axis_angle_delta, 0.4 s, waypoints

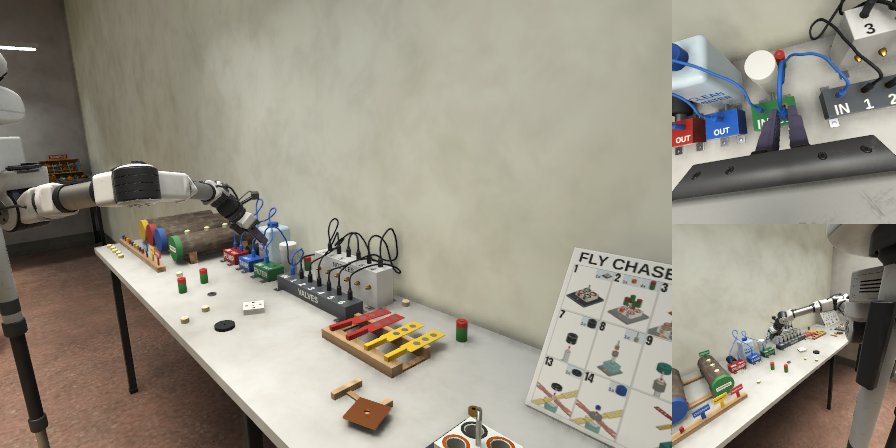R 854 120 147, 62 19 -77, 29 -96 0, 13. Base. Camera 597 -1282 504, 34 91 -22, 93 -36 -4

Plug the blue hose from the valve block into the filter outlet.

position: 3.3 1.2 -4.4; rotation: 0.29 -0.96 0.00 7.0; gripper: 0.0
